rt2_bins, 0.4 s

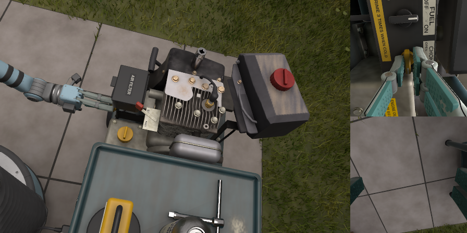R 454 -212 527, 0 0 -100, 0 100 0, 120. L 320 468 468, 97 23 -1, 2 -7 100, 13. Camera 513 90 1329, 2 46 -89, 91 36 21

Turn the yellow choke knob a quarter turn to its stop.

0 128 128 128 128 128 128 0 121 126 128 128 128 128 208
